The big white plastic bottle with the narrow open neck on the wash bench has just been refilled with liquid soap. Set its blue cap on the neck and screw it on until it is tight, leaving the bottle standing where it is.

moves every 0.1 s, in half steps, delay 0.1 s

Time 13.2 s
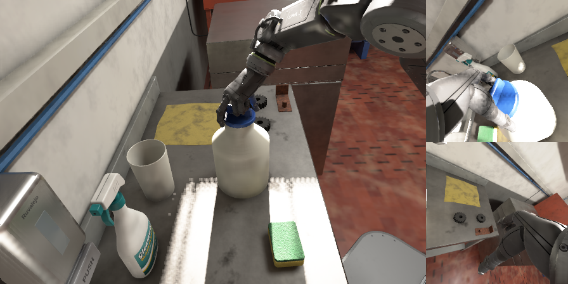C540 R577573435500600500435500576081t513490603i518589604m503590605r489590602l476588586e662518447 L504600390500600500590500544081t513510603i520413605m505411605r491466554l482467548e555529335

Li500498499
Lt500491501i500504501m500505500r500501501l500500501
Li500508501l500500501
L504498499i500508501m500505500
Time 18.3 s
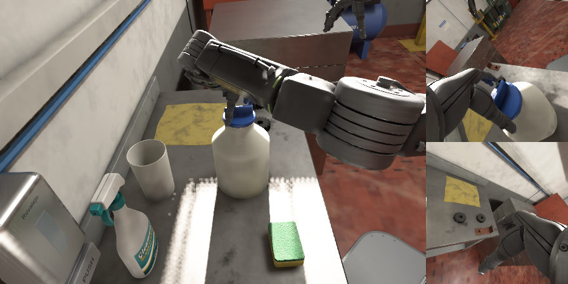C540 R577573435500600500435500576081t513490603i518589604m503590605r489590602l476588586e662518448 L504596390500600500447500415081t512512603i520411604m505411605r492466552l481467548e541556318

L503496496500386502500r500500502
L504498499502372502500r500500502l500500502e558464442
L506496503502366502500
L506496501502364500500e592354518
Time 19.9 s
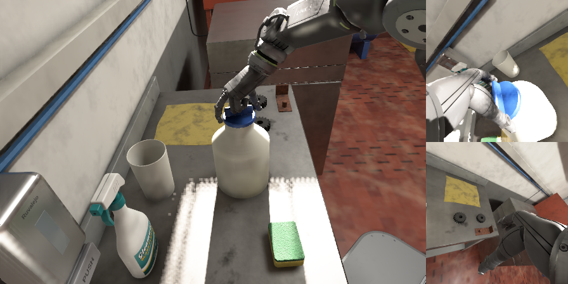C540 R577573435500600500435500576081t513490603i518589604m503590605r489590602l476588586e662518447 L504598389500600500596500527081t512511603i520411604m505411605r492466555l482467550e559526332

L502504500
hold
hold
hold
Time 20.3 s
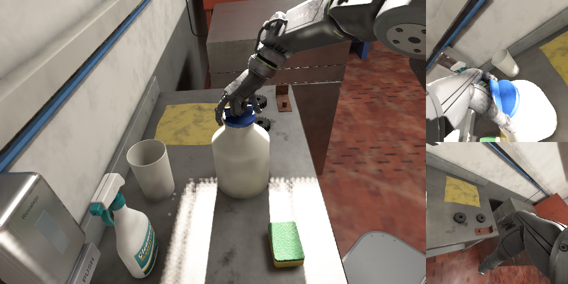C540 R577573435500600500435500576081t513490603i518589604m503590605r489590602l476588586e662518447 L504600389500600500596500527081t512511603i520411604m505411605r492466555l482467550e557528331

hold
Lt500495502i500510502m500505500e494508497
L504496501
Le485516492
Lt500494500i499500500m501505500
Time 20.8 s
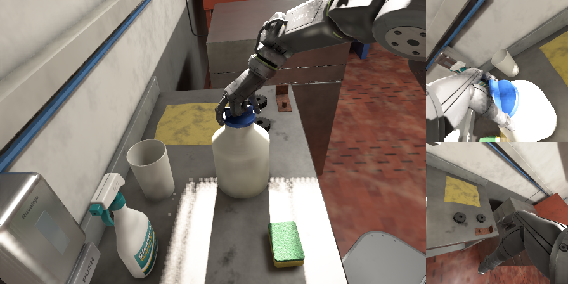C540 R577573435500600500435500576081t513490603i518589604m503590605r489590602l476588586e662518447 L504600389500600500596500527079t512508604i520417605m505414605r492466555l482467550e556528330

Lt500499500m501505500
Lm500505500
Lt500488502i500508501m500505500r500500499l500500499
L504498501500504500500t501473502i499515502m500511500r500500497l500500498
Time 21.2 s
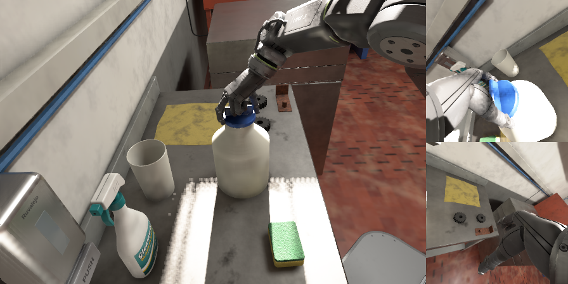C540 R577573435500600500435500576081t513490603i518589604m503590605r489590602l476588586e662518447 L504599389500600500596500527077t513506604i520416605m505417605r492466555l482467550e555530329

L504498501500528500500t501462499i499519501m500518499l501500498
L502498498500556500500t502464499l501500498
L502500498500590500500i498519501m500519499r500500498l501499498
L503500496500616500500i498519501r500500498
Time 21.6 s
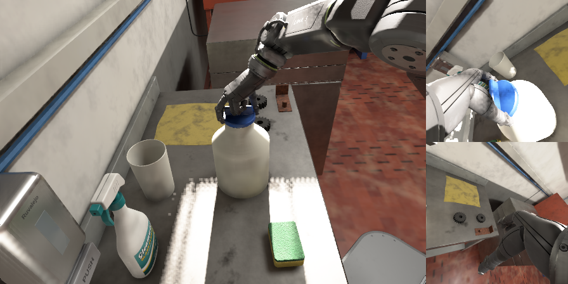C540 R577573435500600500435500576081t513490603i518589604m503590605r489590602l476588586e662518448 L504599390500600500598500520072t512503605i520418605m505418605r492466553l482467548e555531325

L502500498500632500500r500500498l500500498
L504500499500638500500
L504502501500640500500r500500498l500500498
L504502501502640500500
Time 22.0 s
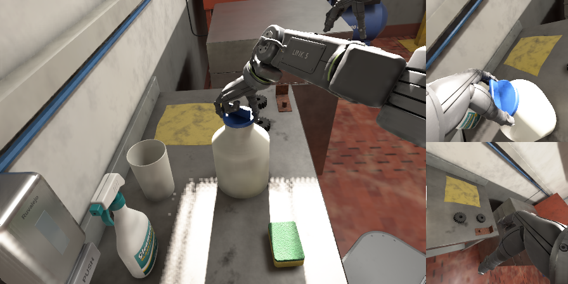C540 R577573435500600500435500576081t513490603i518589604m503590605r489590602l476588586e662518448 L504600389501600499586499448072t513503605i520418605m505418605r492466551l482467546e552548307

L502502500502640500500
L502502500502638500500r500499498l500499498
L502502500502624498500
L504502501502606498500
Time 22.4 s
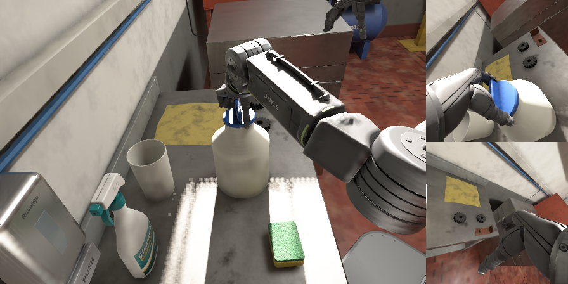C540 R577573434500600500435500576081t513490603i518589604m503590605r489590602l476588586e662518448 L504600389500600499533499406072t513503605i520419605m505418605r492466549l482466545e545566304

L504506501502580498500
L504510501500556498500t500465499r499499499
L504518501498538498500
L504524501498528500500
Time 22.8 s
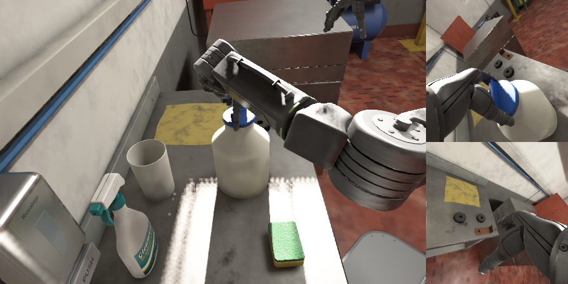C540 R577573435500600500435500576081t513490603i518589604m503590605r489590602l476588586e662518448 L504600389499600501473501404072t513503605i520419605m505418605r492465547l482465543e542563310

L502530500498522500500
L502534500498518500500t501463498m501517499r500499500
L502532500496514497500
L502532500
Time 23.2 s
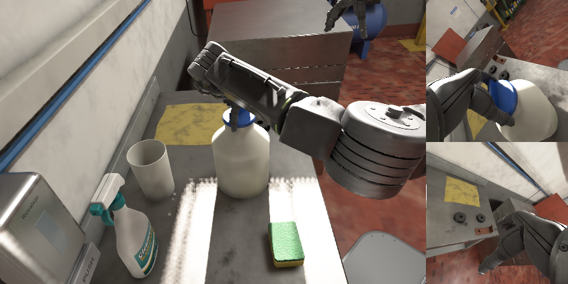C540 R578573434500600500435500576081t513490603i518589604m503590605r489590602l476588586e662518448 L504601389499600502460501408072t514504605i520419605m504419605r491465547l482465543e540562313

hold
L500526502
hold
L500524502498502498500
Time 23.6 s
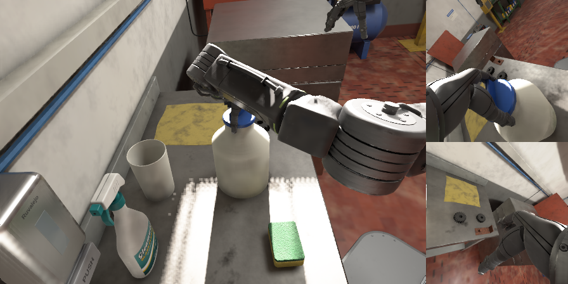C540 R578573434500600500435500576081t513490603i518589604m503590605r489590602l476588586e662518448 L504602389499600501457500410071t515504605i520420605m504421605r491464547l482465543e540562314

hold
hold
L500514500
L500508500
L500500502
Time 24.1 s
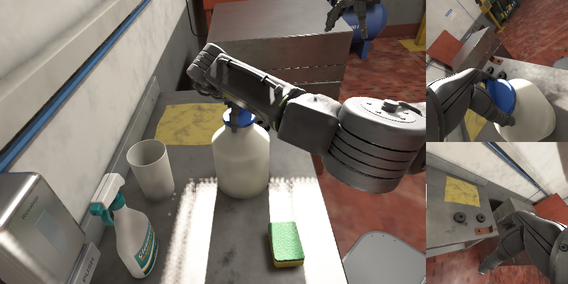C540 R578573434500600500435500576081t513490603i518589604m503590605r489590602l476588586e662518448 L504602389499600500456499410070t515504604i520420605m504421605r491464547l482465543e540562315

L500494502
L500492500
L500490500
hold
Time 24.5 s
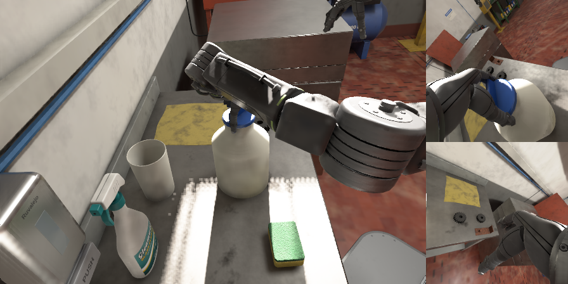C540 R577573435500600500435500576081t513490603i518589604m503590605r489590602l476588586e662518448 L504602389499600499456499410070t516503605i521420605m505421606r491464547l482465543e540561315

L504492501
hold
hold
L504496501t499482502i499509501m500508500
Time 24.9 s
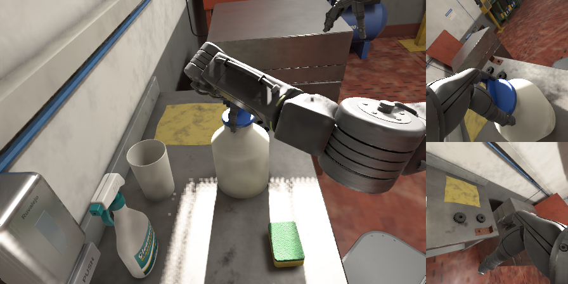C540 R577573435500600500435500576081t513490603i518589604m503590605r489590602l476588586e662518448 L504602389499600500456499410071t516503605i521420605m505421606r491464547l482465543e540561314

L504498503t501500500i500501500m500501500
Lt500501500i500499500m500499500
Lt500501500i500499500m500499500
L502498498t499501500i499499500m500498500
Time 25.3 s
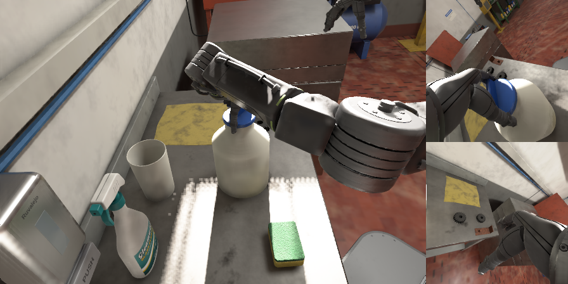C540 R577573435500600500435500576081t513490603i518589604m503590605r489590602l476588586e662518448 L504602390499600500456500410074t517505604i521418605m505419606r491464547l482465543e540561315

Lt498501500i499498501m500498500
Lt497505499i499494500m500492500r500502502l500500502
L502496498t496505498i498496499m500492499r500503503l500501503
L502486498t496504498m501495499r500500504l501502503
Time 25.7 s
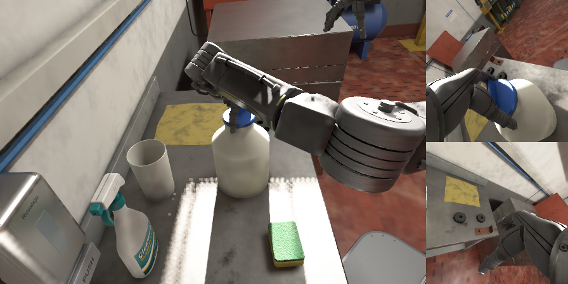C540 R577573435500600500435500576081t513490603i518589604m503590605r489590602l476588586e662518448 L504602390499600500456500410081t515510603i521409604m505413606r492465548l482465544e540562314

L501470496t497501499r500500503l500501504
L503446496t499500501r500500502
L505426497t500499501r500500502
L513410496r500500502l500500501e516450513
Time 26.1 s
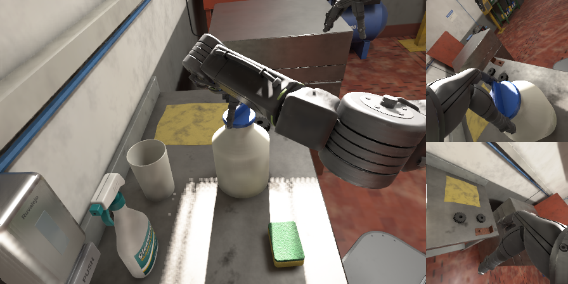C540 R577573435500600500435500576081t513490603i518589604m503590605r489590602l476588586e662518447 L504596389500600500456500410081t512512603i519412605m506410605r492466552l482467548e540560315

L525402494l501500501e528428512
L551414484i501497499r500500502e541436486
L573430473l501500501e546456463
L584450466e545482444
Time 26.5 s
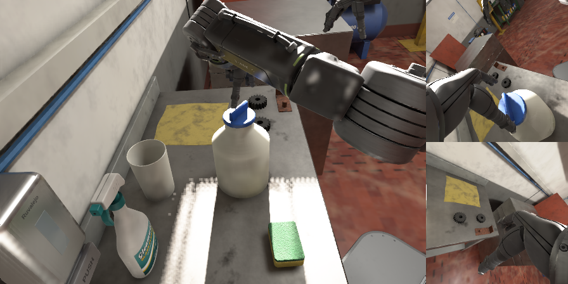C540 R577573435500600500435500576081t513490603i518589604m503590605r489590602l476588586e662518448 L508582388500600500456500410081t512511603i519413605m506410605r492466554l482467549e544551316

L582464464r500500501e541496446
L571476471e533502455
L556484478e526502465
L536490489
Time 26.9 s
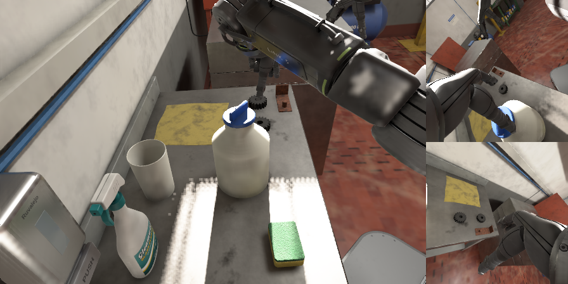C540 R577573434500600500435500576081t513490603i518589604m503590605r489590602l476588586e662518448 L521576382500600500456500410081t512511603i520412605m506410605r492466555l482467550e551549307

hold
hold
hold
hold
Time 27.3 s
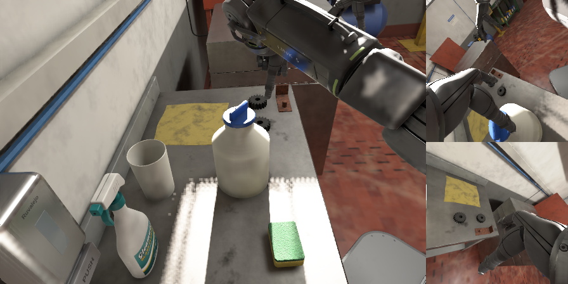C540 R577573435500600500435500576081t513490603i518589604m503590605r489590602l476588586e662518448 L524575382500600500456500410081t512511603i520412605m506410605r492466555l482467550e553549304

hold
hold
hold
hold
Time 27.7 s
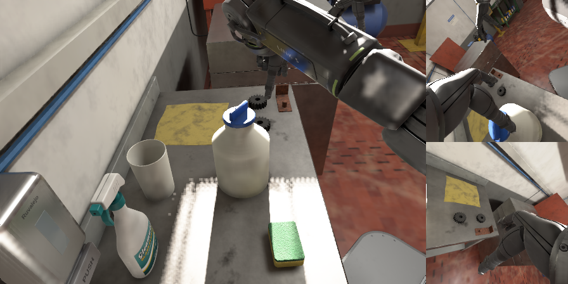C540 R577573435500600500435500576081t513490603i518589604m503590605r489590602l476588586e662518448 L524575381500600500456500410081t512511603i520412605m506410605r492466555l482467550e553549304

hold
hold
hold
hold
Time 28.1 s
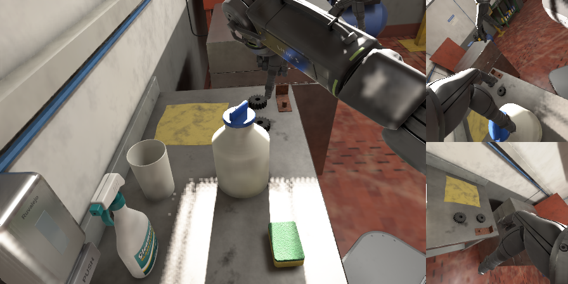C540 R577573435500600500435500576081t513490603i518589604m503590605r489590602l476588586e662518448 L524575381500600500456500410081t512511603i520412605m506410605r492466555l482467550e553549304

done
